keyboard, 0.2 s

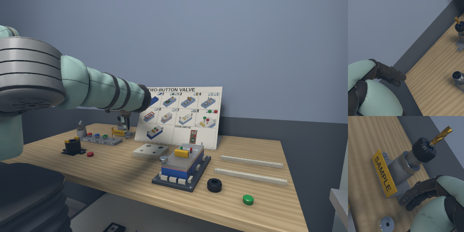R -260 267 947, -1 100 -1, -11 1 99, 45, tips 13 10 104, 20 68 105, 6 69 105. L -636 -7 903, 0 100 0, -41 0 -91, 81, tips 13 10 103, 18 -89 104, 3 -90 105. Base. Camera 321, -1 21 98, 100 3 0

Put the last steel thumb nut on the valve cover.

R> f4
